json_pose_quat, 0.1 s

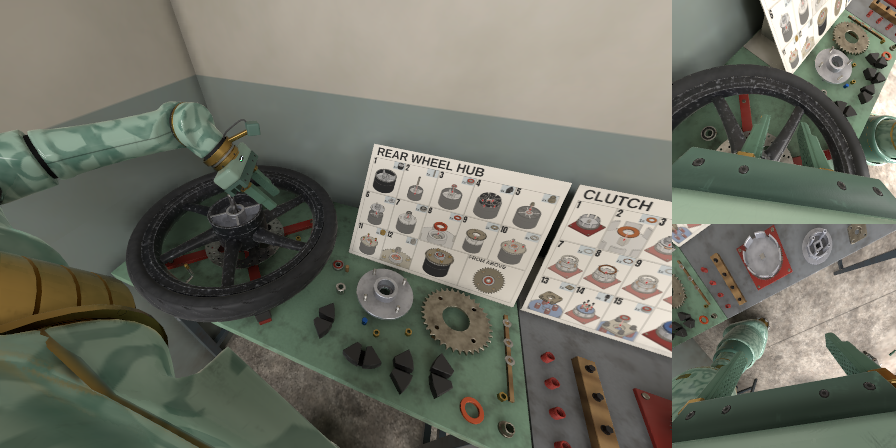R 314 -476 381, 1 0 -100, 0 -100 0, 110. L 423 428 203, 35 -46 -81, -80 -59 -1, 39. Base. Head 35 45. Camera 135 47 570, 58 41 -71, 57 -82 0
{"right": {"position": [0.314, -0.476, 0.381], "rotation": [0.001, -1.000, 0.000, -0.005], "gripper": 0.110}, "left": {"position": [0.423, 0.428, 0.203], "rotation": [0.134, 0.850, -0.430, 0.274], "gripper": 0.039}, "base": [0.000, 0.000, 0.000], "head": [0.610, 0.785]}

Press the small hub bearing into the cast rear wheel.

{"right": {"rotation": [0.002, -1.000, 0.000, -0.005]}, "left": {"position": [0.439, 0.378, 0.183], "rotation": [0.100, 0.863, -0.459, 0.187]}, "head": [0.607, 0.786]}
